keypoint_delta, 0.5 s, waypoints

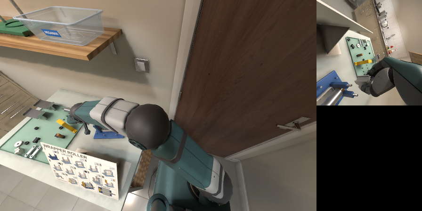R -438 558 304, -4 91 42, -100 -1 -8, 17, tips 15 31 125, 21 62 126, 4 63 125. Base. Camera 803, 0 80 60, 100 0 0

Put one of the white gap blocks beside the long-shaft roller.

R500499498485501499514501501t501510497i500494498m500498499 B502500492
